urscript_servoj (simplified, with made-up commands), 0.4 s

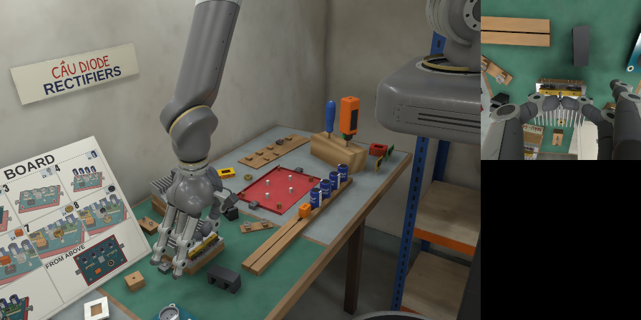R joints -29 55 19 106 -57 30 -10, 446 347 66, 8 -4 -100, 4 100 -3, 2, tips 0 -15 158, 30 98 176, 0 10 160, -30 103 173. Torso joints 910. Base. Camera -41 796 570, 56 -70 -44, -80 -60 -7
servoj([-0.5040, 0.9656, 0.3252, 1.8517, -1.0027, 0.5300, -0.1693])
rq_move(252)
set_thumb([0.000, -0.015, 0.158])
set_index([0.030, 0.098, 0.176])
set_middle([0.000, 0.010, 0.160])
set_ring([-0.030, 0.103, 0.173])
set_torso([0.910])
set_base([0.000, 0.000, 0.0000])

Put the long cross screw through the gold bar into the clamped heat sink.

servoj([-0.5094, 0.9710, 0.3202, 1.8508, -1.0051, 0.5235, -0.1606])
rq_move(255)
set_thumb([0.000, -0.011, 0.156])
set_middle([0.000, 0.006, 0.158])
set_ring([-0.030, 0.109, 0.169])
set_base([0.000, 0.000, 0.0002])
